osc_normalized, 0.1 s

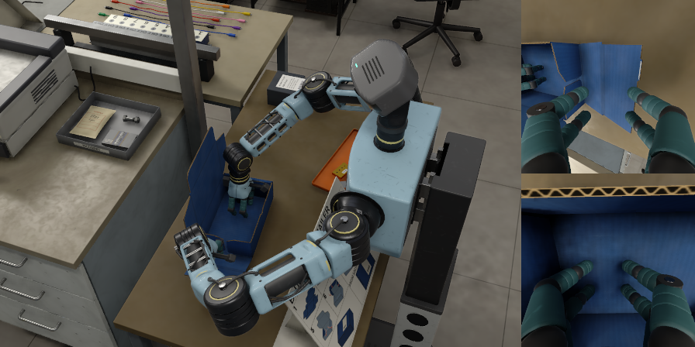R 487 -99 18, 0 0 -100, -12 99 0, 35, tips 19 -26 131, 19 25 131, -19 25 131, -19 -26 131. L 451 183 105, 5 -37 -93, -12 92 -37, 48, tips 19 32 131, 19 -32 131, -19 -32 131, -19 32 131. Base. Camera -106 1017 1491, 29 -62 -72, -92 -39 -4

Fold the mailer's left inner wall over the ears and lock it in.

[0.000, 0.000, 0.000, 0.000, 0.000, 0.000, 0.33, 0.000, 0.000, 0.000, 0.000, 0.000, 0.000, 0.000, 0.000, 0.000, 0.000, 0.000, 0.000, -0.016, 0.119, -0.045, -0.089, -0.009, -0.001, 0.14, 0.000, 0.000, 0.000, 0.000, 0.000, 0.000, 0.000, 0.000, 0.000, 0.000, 0.000, 0.000, 0.000, 0.000, 0.000]
